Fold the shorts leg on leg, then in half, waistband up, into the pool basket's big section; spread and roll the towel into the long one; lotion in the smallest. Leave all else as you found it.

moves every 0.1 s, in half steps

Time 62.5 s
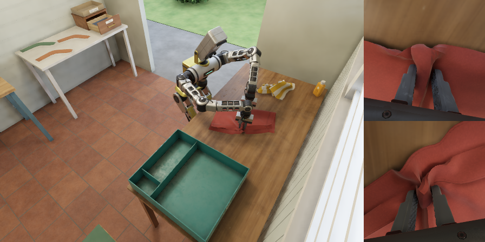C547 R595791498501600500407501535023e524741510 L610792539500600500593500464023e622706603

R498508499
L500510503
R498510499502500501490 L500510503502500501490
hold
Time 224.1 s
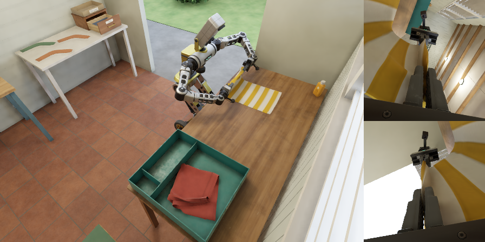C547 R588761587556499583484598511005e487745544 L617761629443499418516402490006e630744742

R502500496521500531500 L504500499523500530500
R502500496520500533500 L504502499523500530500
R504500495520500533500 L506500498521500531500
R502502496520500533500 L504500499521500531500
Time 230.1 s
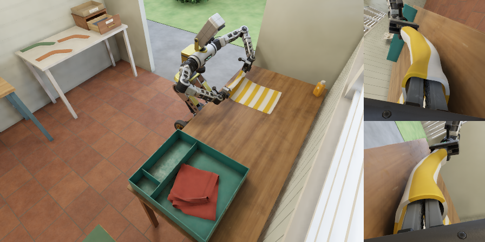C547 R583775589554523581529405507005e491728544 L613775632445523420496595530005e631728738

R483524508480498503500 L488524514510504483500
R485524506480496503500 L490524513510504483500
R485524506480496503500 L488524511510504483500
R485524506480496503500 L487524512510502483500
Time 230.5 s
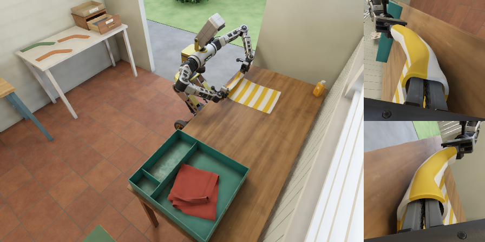C547 R581780591552534578531407520005e490725545 L610780634446534423507593536005e631726738

R483524508480496503500 L488522514511502482500
R483524508480496503500 L488524511508504481500
R486522505480498503500 L492524509507504482500
R490514500 L495516506
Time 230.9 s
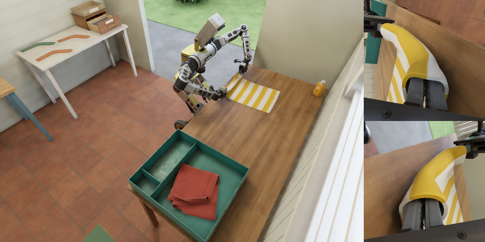C547 R578784593550544574532411532005e489722546 L608784636449544426518590540005e630725739

R494506499 L499504506504502495500
L502502503
hold
hold
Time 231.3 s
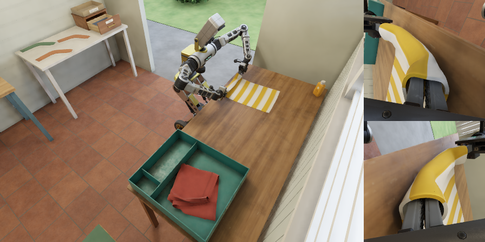C547 R578784593550545574532411532005e489722546 L607785636449544426519589541005e630725739

R500500500500500500500 L500500500500500500500
hold
hold
hold
R500500500500500500500 L500500500500500500500
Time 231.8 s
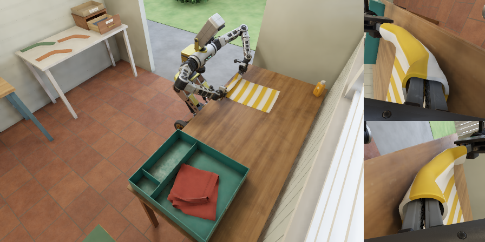C547 R578784593551544574532411531005e489722546 L607785636449544426518590541005e630725739

hold
hold
hold
R499500498497500500510 L501500502500500497510
R498502497493498498503 L502500503501502494503
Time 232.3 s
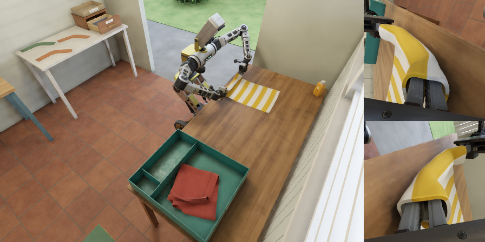C547 R578784593551544574532411531015e489723546 L608785636449544426518590541011e630725739

R496504495491494494496 L502500506500504490500
R498504497491494494500 L501500504499504488500
R500502497494496495500 L502500503498504491504
R497500492495498496500 L505500506
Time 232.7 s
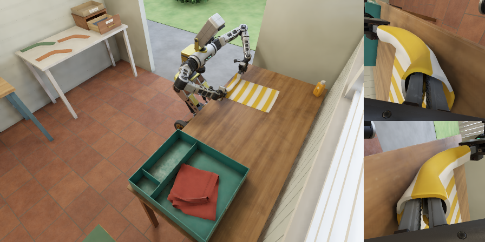C547 R578785592550546573528411537011e489722546 L608785637450547427524589540007e629724740

R493500488498498497500 L510500510498502497500
R491498484498498497500 L512500513
R491500484498498497500 L511500514498502497500
R491500484 L510500513498502497500
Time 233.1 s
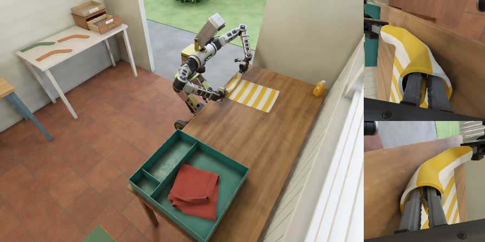C547 R576785590550547573525412539011e486723546 L610785639450547427527589538011e628726743

R492500486499498498500 L510500513
R492500486498498497500 L511500514499502498500
R491500484 L512500513498502497500
R488498481498498497500e478516501 L514498515498502497500
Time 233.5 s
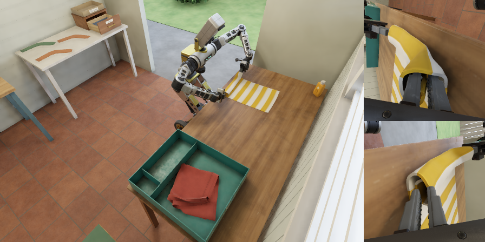C547 R574785586550547573523412541011e483724546 L612784642450546427529589536011e627728746

R487496480496498495500e474518502 L514496519496502495500
R487496480496496495500e478516501 L513494520496504495500
R488494481496496495500e481516502 L514494519498504494500
R489496478498498494500 L514496519498502494500
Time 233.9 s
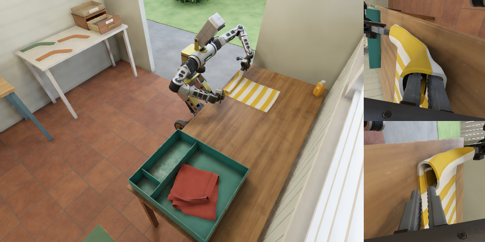C547 R571784582550547573519412544011e478728547 L616783646450547427534588533011e624731751

R489496478498498494500 L516496521496502495500
R487494480496496495500 L516496521496504495500
R490496480496496495500e487512502 L514496519496504495500
R493498488 L508498511
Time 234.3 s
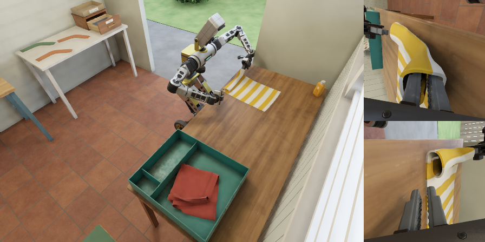C547 R569783578550546573514412546011e475730547 L618783650451546427537588530011e621734755

hold
hold
R500500500
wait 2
R502492516494496492506
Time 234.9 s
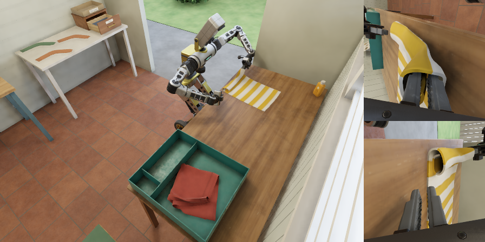C547 R568783577550546573514412546011e474731547 L619783651450546426538588530011e621734755

R503484533486494485511e481514504
R503480540484494482500e476520505 Le498506501
R502482536487494482500e484516505
R503488523492496489500
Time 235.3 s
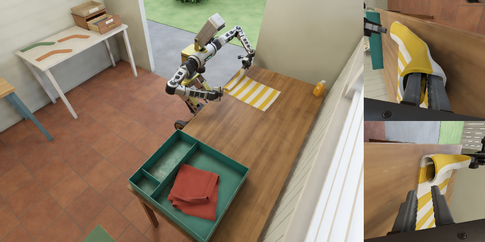C547 R569779584553547571501417555022e471734548 L619783651450546427538588530011e621735755

hold
hold
hold
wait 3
R500502500
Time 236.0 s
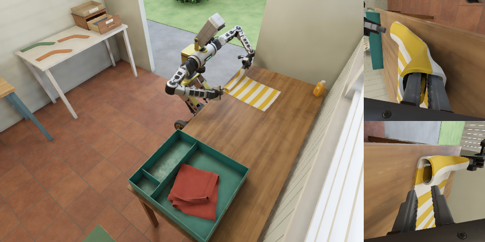C547 R569778585553547570499417556022e470734549 L619783651450546427538588530011e621735755

hold
hold
hold
R500500500477478470505
R500500500453458438509
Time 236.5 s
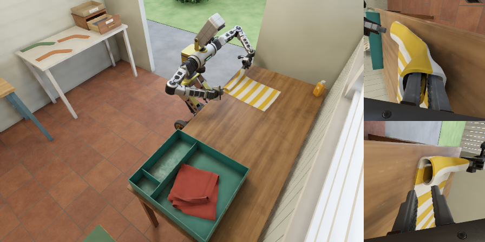C547 R569779585553547570496418558022e470734548 L619783651450546427538588530011e621735755

R500500500444450427500
R500500500443450425505
R500500500443448425500
R500500500443448425504
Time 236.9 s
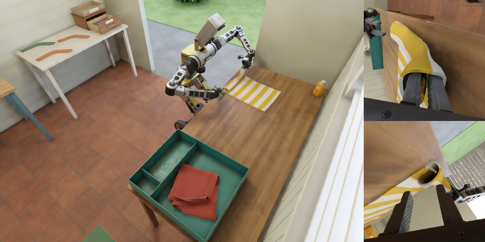C547 R569779585553548570432473569036e470737548 L619783651450546427538588530011e621735755

R500500500443450425500
R500500500446450425504
R500498500446450425500
R500500500443450425505
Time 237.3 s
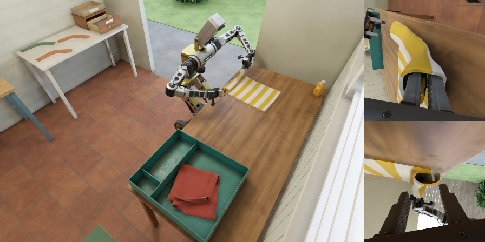C547 R569779585553548570415533541044e469739549 L619783651450546426538588530011e621735755

R500500500443450425500
R500500500443450425504
R500500500443450425500
R500500500443450425505
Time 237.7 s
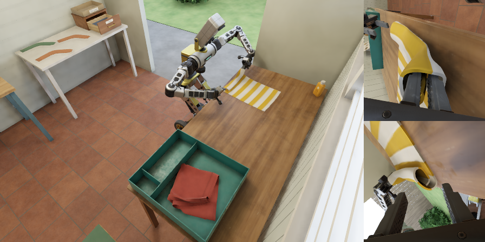C547 R569779585553548570449584481053e469740549 L619783651450546426538588530011e621735755

R500500500443448425500
R500500500443448425504
R500500500443450425500e499500498
R500500500443450425504
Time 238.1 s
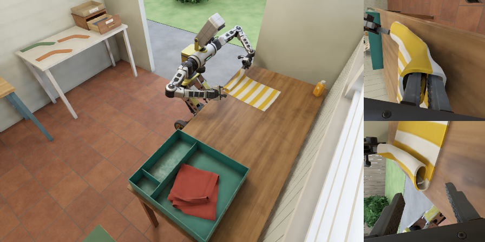C547 R569779585553548570513577437062e469741549 L619782651450546427538588530011e621734755

R500500500444450427500
R500500500444450427505
R500500500445450424500
R500500500448452429500
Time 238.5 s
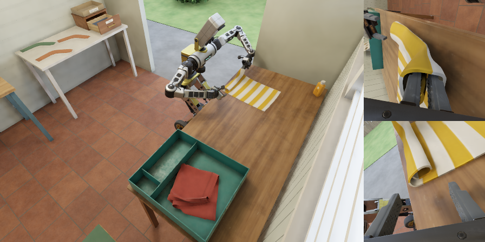C547 R569779585554547570569524431071e468742549 L619783651450546426538588530011e621734755

R500500500467470457500
R500500500488488484500
hold
hold
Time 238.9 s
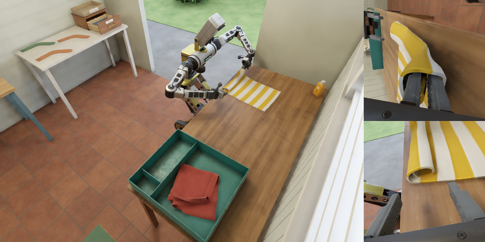C547 R569779585553547570580499440071e468743549 L619783651450546427538588530011e621734755

R510508520503504500506
R521516537506506498512e514500492
R524518545508506494500
R524518545508506494505
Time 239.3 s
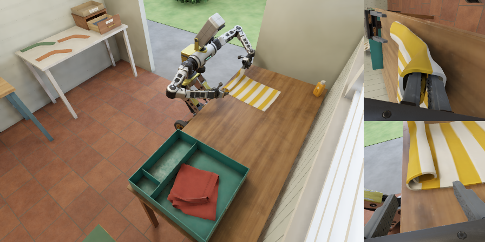C547 R573781591556543570578500437083e471743548 L619783651450546427538588530011e621734755

R524520545508506494500
R525518543506506495500
R522514536505504496500
R522510529
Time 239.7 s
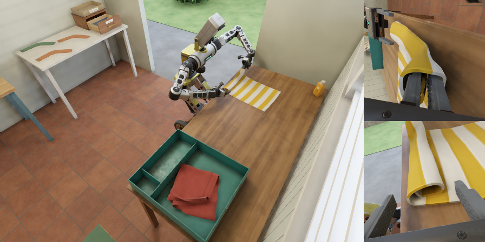C547 R578785600561538570576500435088e477746546 L619783651450546427538588530011e621734755

R522508526502500499500
R522508526
R522510526
R522510526e537498492
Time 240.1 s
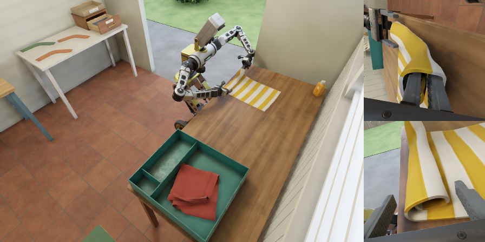C547 R583787606561537570576500435088e484748544 L619783651450546427538588530011e621734755

R522508526502500499500
R521506524
R514504515 L500498500
R504502505
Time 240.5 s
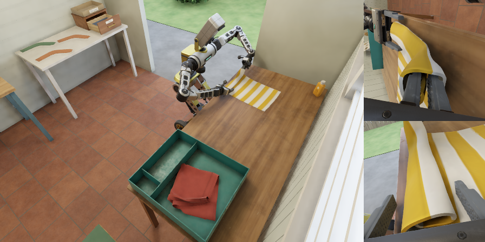C547 R587788611561536571576500435088e490748543 L619782651450546427538588530011e621735755

hold
R500500500500500500487
R500500500
hold
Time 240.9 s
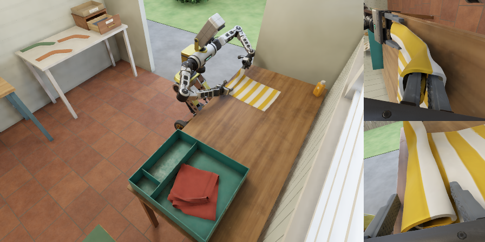C547 R587789611561536571576500435075e490748543 L619782651450546426538588530011e621735755

hold
R500500500500500500487
hold
R500500500500500500490
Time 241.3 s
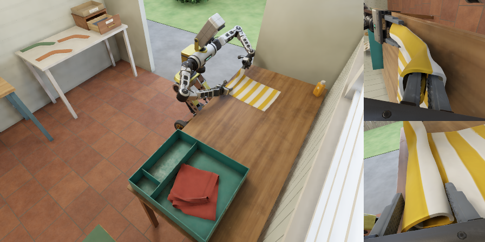C547 R587788611561536571576500435062e490748543 L619782651450546426538588530011e621735755

R500498500500500500490
R500498500500500500496
hold
R500500500500500500492
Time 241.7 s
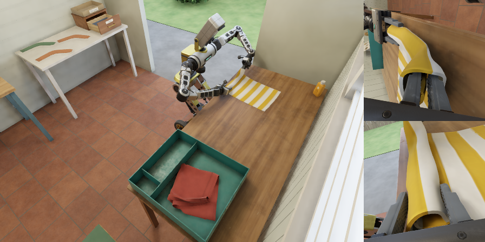C547 R587788611561536571576500435048e490748543 L619782651450546426538588530011e621735755

R500496500502500499500
R500494500505500496493
R500494500505500496500
R500492500505500496492
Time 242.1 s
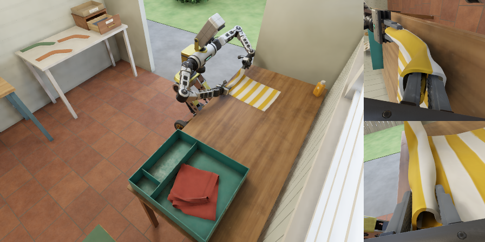C547 R587787611561534571576500435033e489749544 L619782651450546426538588530011e621735755

R500492500505500496500
R500494500505500496490
R500494500505500496490
R500496500505500496492
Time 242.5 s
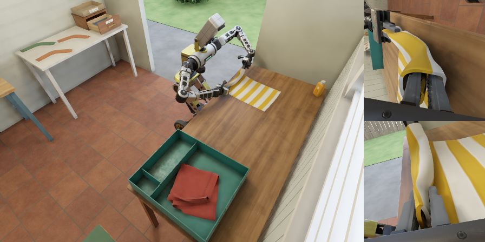C547 R587786611562529573576501435015e488751544 L619782651450546426538588530011e621735755

R500496500505500496492
R500496500
hold
hold
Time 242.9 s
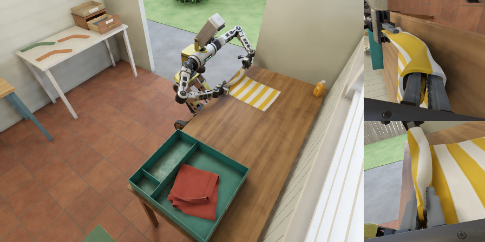C547 R587785611563527573576501435009e487753544 L619782651450546427538588530011e621735755

hold
R495498494 L501500502
R490498487500498497500 L502500503
R488500484 L504500505499500498500
R487500482 L504500505499502498500e498508504
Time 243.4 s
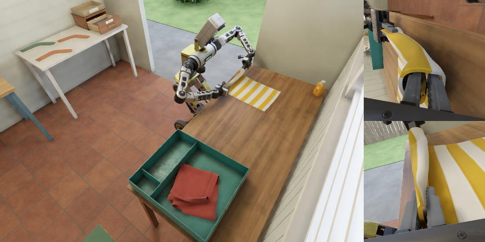C547 R585785609562526574576500435009e485753545 L620782651451546426538588529011e621735756

R487500482500498500500 L504500505e498512504
R488500484 L502500503
R490500483500498500500 L502500503499500498500
R487500482500496500500 L502498503
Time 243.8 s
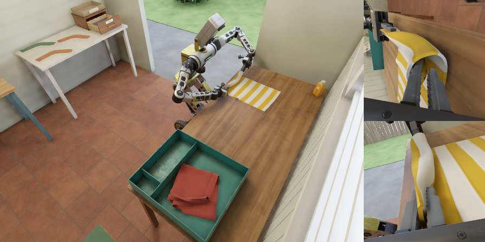C547 R582785605562526574577500436009e481752546 L620782652450546426539587529011e620737756

R488500484 L502500503
R488500484499498498500 L504500505500502500500
R490500483499498498500 L504500505e501510504
R488500484502496499500 L504498505499502498506
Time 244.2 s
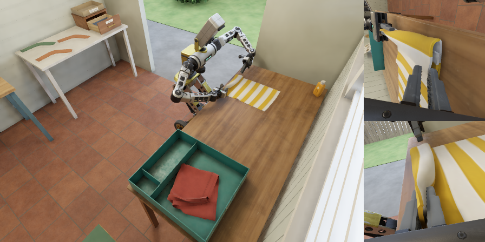C547 R580785602560526576578499438009e478752546 L621782653450546427540587528011e620738757

R492500489 L505494506495506494500
R494500492500498500500 L506486508493510488505
R495500494 L506484508492510486500
R495500494500498500500 L506486508492510486500
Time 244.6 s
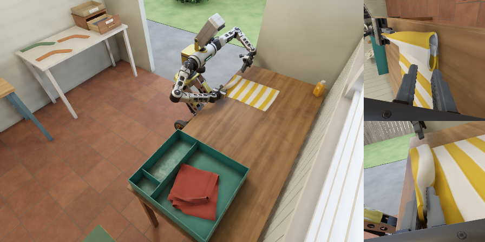C547 R578785600559525577579500439009e477752547 L622780655449547428548585522022e619739758

R498500497500498500500 L504492505496508491500
R499500498
hold
hold
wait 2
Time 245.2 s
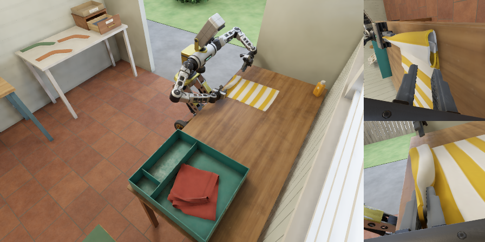C547 R578785599558525577580500440009e477752547 L623779655449547429552584518022e619739758

L500500500479520469507
L500500500454542437514
L500500500445550424500
L500500500445550424507
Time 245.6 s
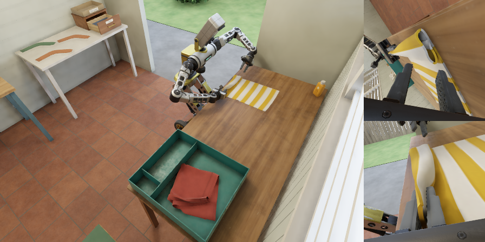C547 R578785599558525577580500440009e477752547 L623779655449547428579559483036e619739758

L500500500445550424500
L500500500445552424506
L500500500446552423500
L500500500445550421507
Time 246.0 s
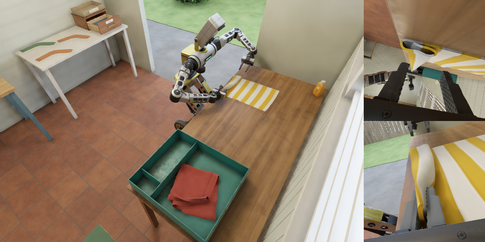C547 R578785599558525577580500440009e477752547 L623779655448547429579495439049e619740758

L500500500444550422500
L500500500445550424507
L500500500445550424500
L500500500445550424507
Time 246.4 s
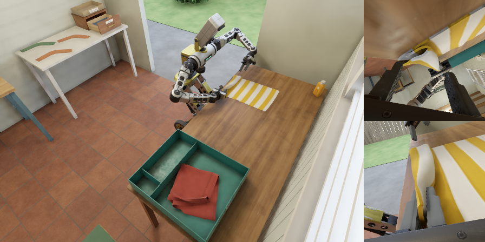C547 R578785599558525577580500440009e477752547 L623779655449547428540439431063e618740758

L500500500445552424500
L500500500445552424507
L500500500445550424500
L500500500444550422506
